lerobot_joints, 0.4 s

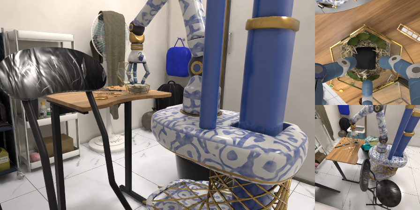R joints -6 12 -10 114 2 55 -36, 446 -21 747, 0 0 -100, 87 50 0, 40, tips 0 -28 147, 24 14 147, -25 14 147. Torso joints 274. Base. Camera -406 757 875, 66 -72 -21, -74 -68 2
{"j1.pos": -5.9, "j2.pos": 11.6, "j3.pos": -10.1, "j4.pos": 114.0, "j5.pos": 2.5, "j6.pos": 54.7, "j7.pos": -35.5, "grip.pos": 28, "thumb_x.pos": 0.0, "thumb_y.pos": -28.0, "thumb_z.pos": 146.9, "index_x.pos": 24.1, "index_y.pos": 14.1, "index_z.pos": 147.0, "middle_x.pos": -24.6, "middle_y.pos": 14.1, "middle_z.pos": 147.0, "t1.pos": 273.6, "forward.pos": 0.0, "left.pos": 0.0, "turn_left.pos": 0.0}

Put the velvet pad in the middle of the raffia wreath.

{"j1.pos": -5.9, "j2.pos": 11.5, "j3.pos": -10.1, "j4.pos": 113.8, "j5.pos": 2.5, "j6.pos": 55.2, "j7.pos": -35.4, "grip.pos": 0, "thumb_x.pos": 0.0, "thumb_y.pos": -11.2, "thumb_z.pos": 143.2, "index_x.pos": 6.9, "index_y.pos": 3.8, "index_z.pos": 141.8, "middle_x.pos": -7.3, "middle_y.pos": 4.3, "middle_z.pos": 141.7, "t1.pos": 273.6, "forward.pos": 0.1, "left.pos": 0.0, "turn_left.pos": 0.0}
